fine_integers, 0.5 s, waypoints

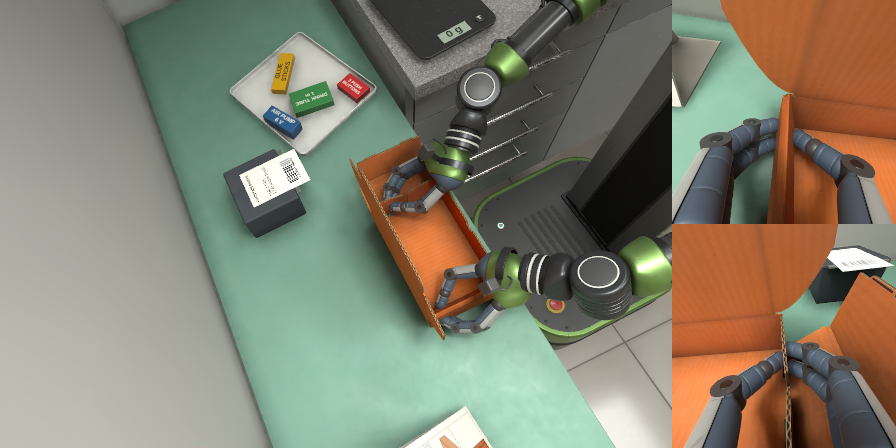R 505 -104 839, 87 -2 -49, -2 -100 0, 0, tips 0 -6 145, 12 8 145, -12 9 147. L 523 111 836, 80 -6 -59, -2 -100 6, 12, tips 0 16 143, 12 -13 144, -12 -14 144. Base. Camera 669 244 1656, -6 -40 -91, -90 42 -13
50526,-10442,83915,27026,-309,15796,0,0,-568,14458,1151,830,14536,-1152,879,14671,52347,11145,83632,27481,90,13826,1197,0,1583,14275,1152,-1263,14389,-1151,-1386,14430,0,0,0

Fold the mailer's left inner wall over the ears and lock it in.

50408,-10431,83631,27326,-335,15315,0,0,460,13965,1152,-208,14134,-1151,51,14277,52332,11270,82039,27911,-422,14392,24,0,947,14112,1151,-1058,14396,-1151,-1149,14396,14,-18,-1
